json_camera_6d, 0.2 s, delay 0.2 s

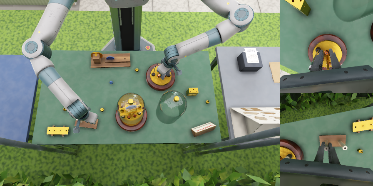R -282 158 1124, -4 33 94, -95 -30 7, 15. L 152 -106 1236, -3 33 94, -76 60 -24, 24. Base. Camera 1189, 3 -34 -94
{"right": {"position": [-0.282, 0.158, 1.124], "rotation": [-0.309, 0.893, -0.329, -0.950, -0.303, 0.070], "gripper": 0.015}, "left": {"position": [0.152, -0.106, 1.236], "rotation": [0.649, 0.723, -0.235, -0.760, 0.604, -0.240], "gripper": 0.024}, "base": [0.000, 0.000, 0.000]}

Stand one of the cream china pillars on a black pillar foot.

{"right": {"position": [-0.280, 0.142, 1.081], "rotation": [-0.309, 0.893, -0.329, -0.950, -0.303, 0.069], "gripper": 0.000}, "left": {"position": [0.153, -0.121, 1.195], "rotation": [0.650, 0.723, -0.236, -0.760, 0.604, -0.241], "gripper": 0.024}, "base": [0.000, 0.000, 0.000]}
